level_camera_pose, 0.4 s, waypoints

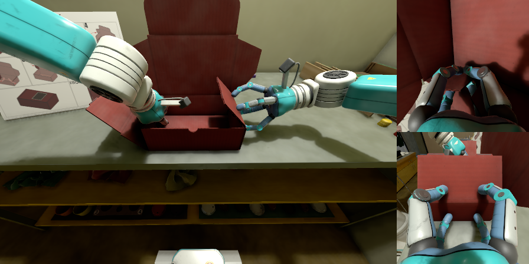R 110 200 302, -96 28 0, 20 67 71, 71, tips 0 -44 123, 44 0 123, 0 41 123, -40 0 122. L -119 240 325, -1 80 59, 72 42 -56, 6, tips 0 10 123, 8 0 122, 0 -9 123, -6 0 123. Base. Head 0 43. Camera 270, 0 68 73, 100 0 0
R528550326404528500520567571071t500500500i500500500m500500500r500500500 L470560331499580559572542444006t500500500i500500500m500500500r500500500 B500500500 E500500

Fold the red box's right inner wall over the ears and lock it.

R526556325406533500524566571067t500503500i496500501m500495500r504500501 L470564331499578562571544445000t500490495i485500492m500516491r515500491
